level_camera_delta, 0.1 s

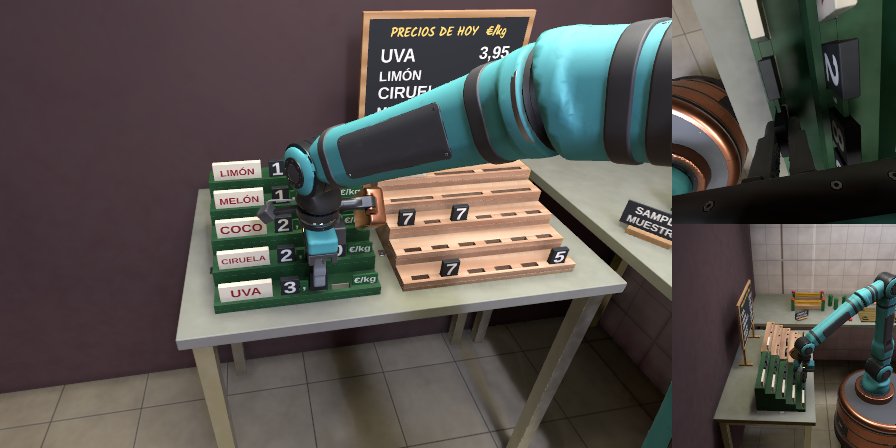R -24 519 588, 0 100 0, -19 0 98, 10. Camera 526, 1 57 82, 100 -2 0

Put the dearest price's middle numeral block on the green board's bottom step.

R500505500500500500490
